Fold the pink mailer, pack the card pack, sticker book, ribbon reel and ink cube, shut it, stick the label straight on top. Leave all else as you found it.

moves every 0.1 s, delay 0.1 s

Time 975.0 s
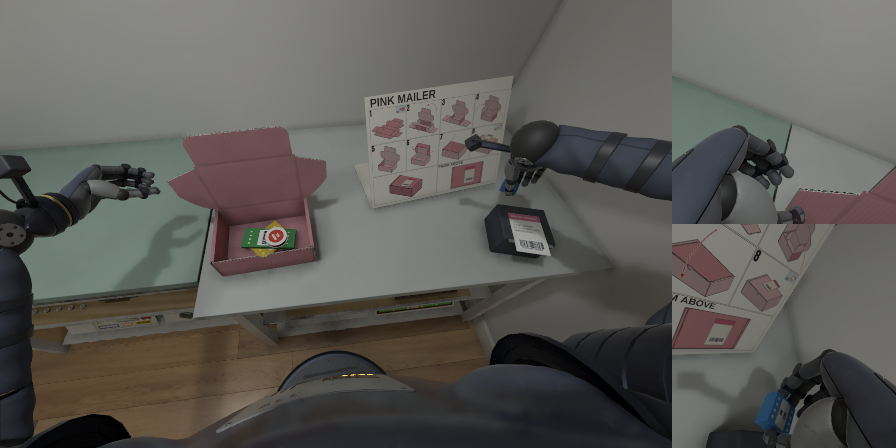C557 R606619356526596489552496585028t515526624i520569625m504569625r488563621l473564609e629549279 L402598339567556548558500418029t515476624i521431626m504431625r488430621l472428609e388612226 E491556

R446500487499491500500
R446500488500490500500
R446499489500490500500e483497527
R447499488499490501500e479495529
R447499488499491501500e475497531
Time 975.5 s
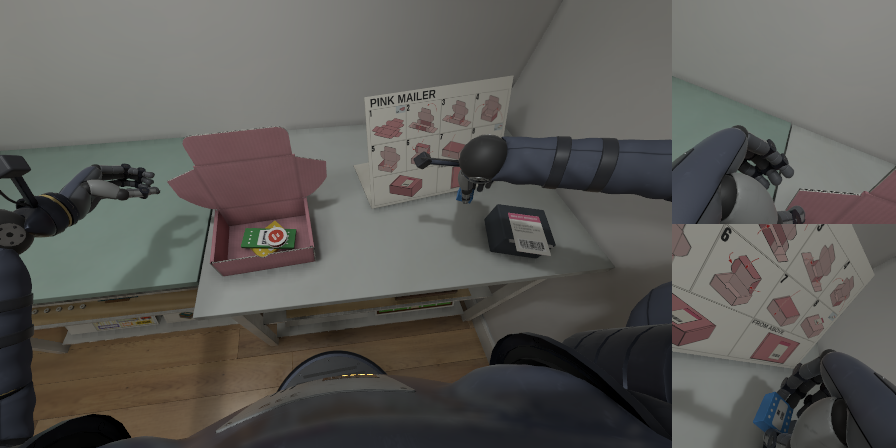C557 R573618349527596494534497594028t515526624i520569625m504569625r488563621l473564609e619547295 L402598339567556548558500418029t515476624i521431626m504431625r488430621l472428609e388612226 E491556

R447499488500491500500e473497532
R446499488500490500500
R446499488500490500500
R447500488500491500500e460501531
R447500488499491501500e459500528
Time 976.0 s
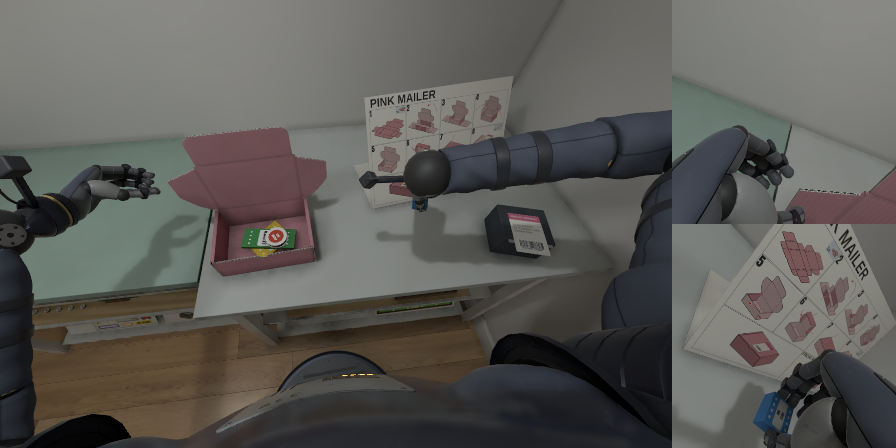C557 R547618343528596498518497598028t515526624i520569625m504569625r488563621l473564609e606547309 L402598339567556548558500418029t515476624i521431626m504431625r488430621l472428609e388612226 E491556

R446499489499490501500e457502525
R446499488500490500500e454504523
R447499488500491500500e451503520
R447499488500490500500e451503516
R447499488500490501500e453504513
